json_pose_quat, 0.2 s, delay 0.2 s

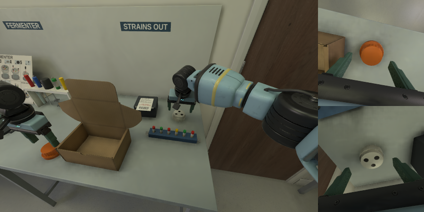R 711 -107 898, 31 -6 -95, 18 98 0, 98. L 511 440 893, 0 1 -100, 18 98 1, 85. Base. Head 0 36. Camera 218 0 1275, 81 0 -59, 0 -100 0
{"right": {"position": [0.711, -0.107, 0.898], "rotation": [0.161, 0.090, 0.983, -0.016], "gripper": 0.098}, "left": {"position": [0.511, 0.440, 0.893], "rotation": [0.002, 0.092, 0.996, 0.003], "gripper": 0.085}, "base": [0.000, 0.000, 0.000], "head": [0.003, 0.629]}

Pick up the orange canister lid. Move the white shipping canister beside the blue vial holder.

{"right": {"position": [0.723, -0.108, 0.858], "rotation": [0.160, 0.090, 0.983, -0.016], "gripper": 0.095}, "left": {"position": [0.513, 0.441, 0.855], "gripper": 0.080}}
